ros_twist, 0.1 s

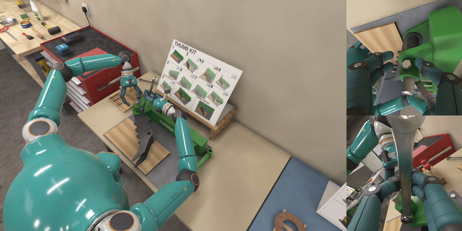R 522 214 203, 1 100 0, 83 0 -56, 0, tips 0 -3 143, 12 -1 145, -12 -1 145. L 470 280 132, -28 -42 -87, 92 -36 -12, 38, tips 0 28 145, 12 -27 147, -12 -27 147. Base. Camera 60 -404 900, 48 44 -75, 68 -73 0

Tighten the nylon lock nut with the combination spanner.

right_twist: {linear: {x: -0.008, y: 0.000, z: 0.002}, angular: {x: -0.05, y: -0.14, z: -0.01}}
right_gripper: {position: 0.000}
right_thumb: {thumb_x: 0.000, thumb_y: 0.000, thumb_z: 0.000}
right_index: {index_x: 0.000, index_y: 0.000, index_z: 0.000}
right_middle: {middle_x: 0.000, middle_y: 0.000, middle_z: 0.000}
left_twist: {linear: {x: 0.000, y: 0.009, z: 0.003}, angular: {x: 0.00, y: 0.00, z: 0.00}}
left_gripper: {position: 0.039}
left_thumb: {thumb_x: 0.000, thumb_y: 0.000, thumb_z: 0.000}
left_index: {index_x: 0.000, index_y: 0.000, index_z: 0.000}
left_middle: {middle_x: 0.000, middle_y: 0.000, middle_z: 0.000}
cmd_vel: {linear: {x: 0.000, y: 0.000}, angular: {z: 0.00}}
